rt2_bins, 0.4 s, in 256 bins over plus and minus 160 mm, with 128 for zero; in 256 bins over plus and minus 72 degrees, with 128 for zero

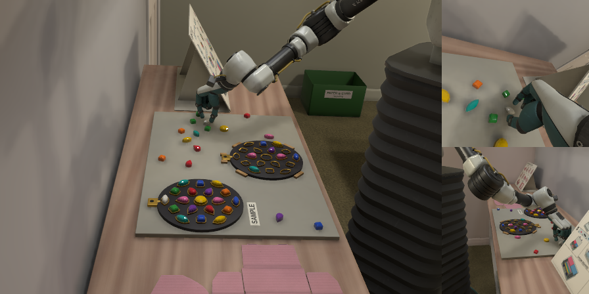R 269 -617 838, 0 0 -100, 2 -100 0, 13, tips 15 27 124, 15 67 125, 7 43 74, -9 40 66, -21 39 60. Base. Camera 1304 328 1510, -67 -57 -49, -67 74 6

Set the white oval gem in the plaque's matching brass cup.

0 129 128 122 128 127 128 238 128 132 128 128 124 128 128 128 128 128 128 128 128 128 128 128 128 128
